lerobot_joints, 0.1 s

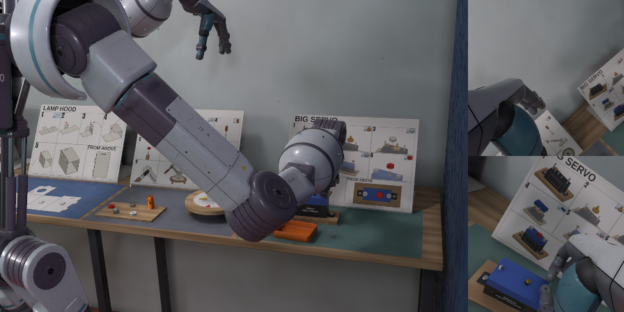R joints 25 41 -10 90 46 -61 -3, 691 -445 83, -1 2 -100, 98 18 -1, 9, tips 24 37 133, 27 79 135, 8 54 92. L joints 85 15 -58 109 43 -113 69, 636 -95 513, 0 0 -100, -100 0 0, 119, tips 21 14 152, 30 -130 154, 6 -130 154. Torso joints 553. Base. Camera -727 -1016 704, 80 51 -31, 52 -85 -5
{"right_j1.pos": 25.1, "right_j2.pos": 41.0, "right_j3.pos": -9.6, "right_j4.pos": 89.6, "right_j5.pos": 45.8, "right_j6.pos": -61.5, "right_j7.pos": -3.4, "right_grip.pos": 8, "right_thumb_x.pos": 24.1, "right_thumb_y.pos": 37.4, "right_thumb_z.pos": 133.0, "right_index_x.pos": 26.5, "right_index_y.pos": 79.0, "right_index_z.pos": 135.2, "right_middle_x.pos": 8.4, "right_middle_y.pos": 54.4, "right_middle_z.pos": 91.8, "left_j1.pos": 85.4, "left_j2.pos": 15.1, "left_j3.pos": -57.9, "left_j4.pos": 109.5, "left_j5.pos": 43.4, "left_j6.pos": -113.4, "left_j7.pos": 69.2, "left_grip.pos": 100, "left_thumb_x.pos": 21.4, "left_thumb_y.pos": 13.5, "left_thumb_z.pos": 151.9, "left_index_x.pos": 29.9, "left_index_y.pos": -129.6, "left_index_z.pos": 153.6, "left_middle_x.pos": 5.8, "left_middle_y.pos": -130.2, "left_middle_z.pos": 154.5, "t1.pos": 552.9, "forward.pos": 0.0, "left.pos": 0.0, "turn_left.pos": 0.0}

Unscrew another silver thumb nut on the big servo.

{"right_j1.pos": 23.1, "right_j2.pos": 34.4, "right_j3.pos": -6.3, "right_j4.pos": 94.7, "right_j5.pos": 22.0, "right_j6.pos": -68.8, "right_j7.pos": 23.3, "right_grip.pos": 7, "right_thumb_x.pos": 24.6, "right_thumb_y.pos": 37.2, "right_thumb_z.pos": 133.0, "right_index_x.pos": 26.5, "right_index_y.pos": 79.0, "right_index_z.pos": 135.1, "right_middle_x.pos": 8.4, "right_middle_y.pos": 54.5, "right_middle_z.pos": 92.1, "left_j1.pos": 85.4, "left_j2.pos": 15.1, "left_j3.pos": -57.9, "left_j4.pos": 109.5, "left_j5.pos": 43.3, "left_j6.pos": -113.4, "left_j7.pos": 69.2, "left_grip.pos": 100, "left_thumb_x.pos": 21.4, "left_thumb_y.pos": 13.5, "left_thumb_z.pos": 151.9, "left_index_x.pos": 29.9, "left_index_y.pos": -129.6, "left_index_z.pos": 153.6, "left_middle_x.pos": 5.8, "left_middle_y.pos": -130.2, "left_middle_z.pos": 154.5, "t1.pos": 552.8, "forward.pos": -0.1, "left.pos": 0.0, "turn_left.pos": 0.0}
